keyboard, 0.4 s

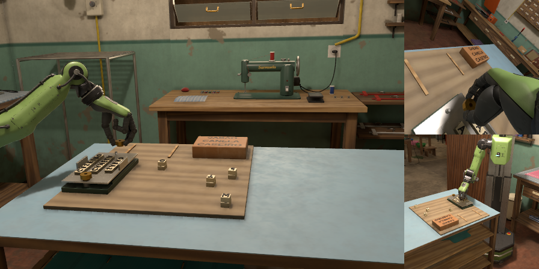R -248 318 1076, 1 100 -6, 98 0 21, 20, tips 15 30 124, 24 65 125, 6 63 126, -11 43 56. Base. Camera 407, -1 27 96, 100 3 0

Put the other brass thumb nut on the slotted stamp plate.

> a13 f17 w14 q5 x15
